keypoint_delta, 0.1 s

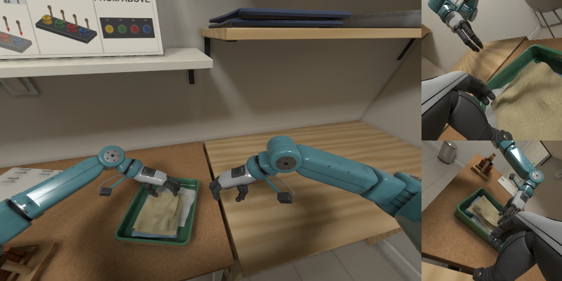R 55 418 241, -5 100 1, -99 -5 12, 50, tips 15 14 124, 21 80 126, 4 79 125. L -172 485 295, 17 99 0, -99 17 -2, 62, tips 15 -8 125, 21 -86 126, 4 -86 125. Base. Head -12 38. Camera 536, 0 62 79, 100 0 0

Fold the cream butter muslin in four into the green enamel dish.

R500500500496500501504500499t500499500i500500500m500500500 L507504499486499500496503500t500500500i500501499m500500500 B500500500 E499500
